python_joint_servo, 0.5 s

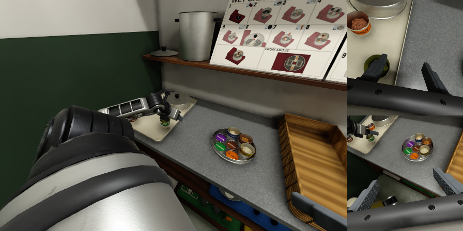R joints 54 31 -36 142 -111 89 25, 331 -16 272, 34 68 -65, 89 -45 -1, 110. L joints -41 55 37 128 -142 66 43, 362 479 90, 59 27 -76, 42 -91 1, 72. Torso joints 395. Base. Camera 88 72 481, 44 66 -62, 83 -55 0
right.servo_j([0.944, 0.547, -0.634, 2.484, -1.931, 1.558, 0.441])
right.gripper.move(0.110)
left.servo_j([-0.723, 0.962, 0.641, 2.232, -2.482, 1.152, 0.749])
left.gripper.move(0.072)
torso.move(0.395)
base.move(0.000, 0.000, 0.000)

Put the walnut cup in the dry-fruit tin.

right.servo_j([0.945, 0.546, -0.635, 2.484, -1.932, 1.558, 0.442])
left.servo_j([-0.831, 0.765, 0.860, 2.226, -2.558, 1.282, 0.833])
